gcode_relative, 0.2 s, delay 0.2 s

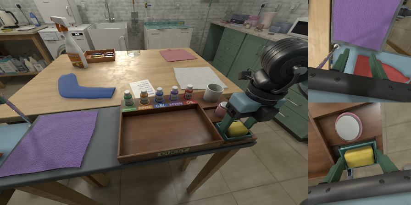R 411 -299 40, 0 1 -100, 1 -100 -1, 76. L 481 341 149, -1 0 -100, -100 -1 1, 49. Base. Head -9 42. Camera 234 -13 338, 73 -11 -67, -15 -99 0

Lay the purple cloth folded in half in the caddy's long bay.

T1 G91 G1 X0.0 Y0.0 Z10.0 A0.0 B0.0 C0.0 S80.9
T2 G91 G1 X0.0 Y0.0 Z-1.5
